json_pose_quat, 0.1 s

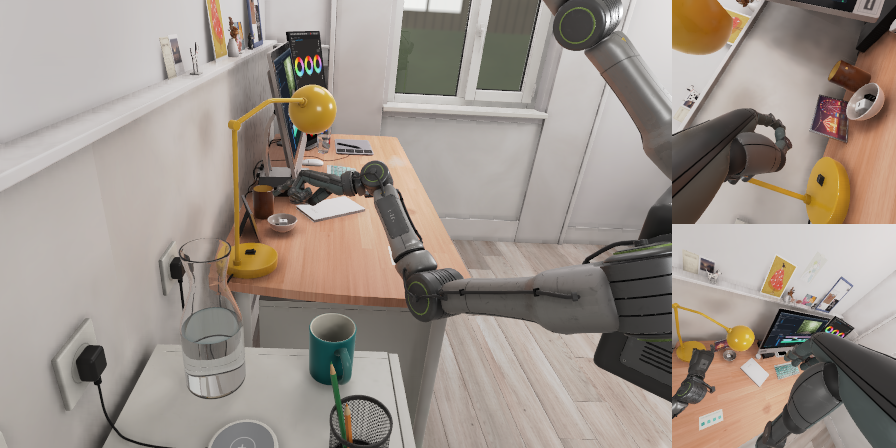R 688 -107 698, 0 0 -100, 100 0 0, 114, tips 18 -13 147, 25 124 148, 5 125 149, -15 125 145, -33 123 122. L 889 194 152, 34 60 -73, -87 -10 -49, 0, tips 39 -93 113, 34 -130 145, 7 -48 76, -12 -45 70, -26 -45 65. Camera 64 897 629, 62 -66 -43, -71 -70 5
{"right": {"position": [0.688, -0.107, 0.698], "rotation": [0.000, -0.707, -0.707, 0.001], "gripper": 0.114, "thumb": [0.018, -0.013, 0.147], "index": [0.025, 0.124, 0.148], "middle": [0.005, 0.125, 0.149], "ring": [-0.015, 0.125, 0.145], "little": [-0.033, 0.123, 0.122]}, "left": {"position": [0.889, 0.194, 0.152], "rotation": [0.366, -0.738, 0.564, 0.049], "gripper": 0.000, "thumb": [0.039, -0.093, 0.113], "index": [0.034, -0.130, 0.145], "middle": [0.007, -0.048, 0.076], "ring": [-0.012, -0.045, 0.070], "little": [-0.026, -0.045, 0.065]}}

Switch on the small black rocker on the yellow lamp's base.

{"right": {"rotation": [0.000, -0.707, -0.707, 0.002]}, "left": {"position": [0.886, 0.211, 0.114], "rotation": [0.246, -0.819, 0.517, 0.027], "thumb": [0.039, -0.093, 0.114], "middle": [0.007, -0.048, 0.077], "little": [-0.026, -0.044, 0.066]}}
